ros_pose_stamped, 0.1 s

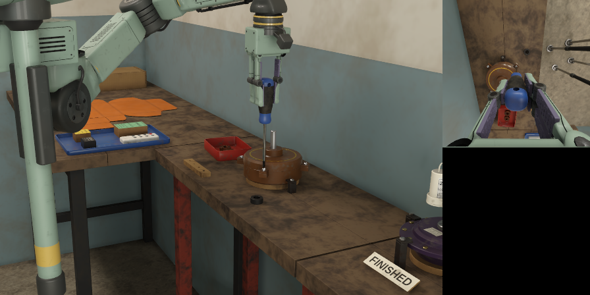R 587 -261 1024, 1 2 -100, -93 37 0, 31. Base. Camera -400 -1068 1282, 69 66 -28, 69 -72 0
pose: {position: {x: 0.5874, y: -0.2613, z: 1.0242}, orientation: {x: -0.561, y: 0.828, z: 0.004, w: 0.008}}
gripper: {position: 0.0307}
base: {forward: 0.0000, left: 0.0000, turn_left: 0.000}

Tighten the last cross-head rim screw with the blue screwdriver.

pose: {position: {x: 0.5880, y: -0.2612, z: 1.0246}, orientation: {x: -0.750, y: 0.661, z: 0.007, w: 0.005}}
gripper: {position: 0.0217}
